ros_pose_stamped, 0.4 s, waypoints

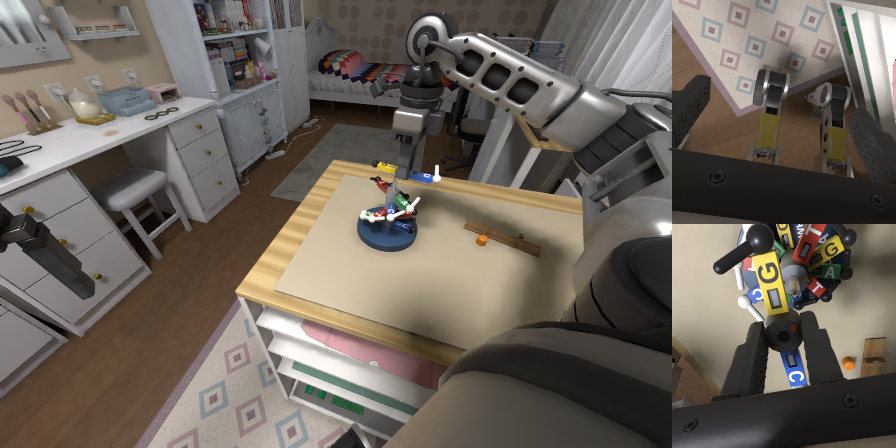R 399 -415 197, 0 0 -100, 44 -90 0, 27. L 378 142 228, 0 0 -100, 0 -100 0, 110. Base. Head -34 41. Camera 109 -48 441, 62 -43 -66, -57 -82 0
right_pose: {position: {x: 0.3992, y: -0.4153, z: 0.1969}, orientation: {x: -0.974, y: -0.227, z: 0.000, w: 0.002}}
right_gripper: {position: 0.0270}
left_pose: {position: {x: 0.3776, y: 0.1417, z: 0.2285}, orientation: {x: 1.000, y: 0.000, z: 0.000, w: 0.000}}
left_gripper: {position: 0.1100}
base: {forward: 0.0000, left: 0.0000, turn_left: 0.000}
head: {pan: -0.602, tilt: 0.722}

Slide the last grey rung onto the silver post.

right_pose: {position: {x: 0.4198, y: -0.4183, z: 0.1926}, orientation: {x: -0.973, y: -0.231, z: 0.003, w: -0.001}}
right_gripper: {position: 0.0210}
left_pose: {position: {x: 0.3777, y: 0.1418, z: 0.2284}, orientation: {x: 1.000, y: 0.000, z: 0.000, w: 0.000}}
base: {forward: 0.0000, left: 0.0001, turn_left: 0.000}
head: {pan: -0.600, tilt: 0.722}
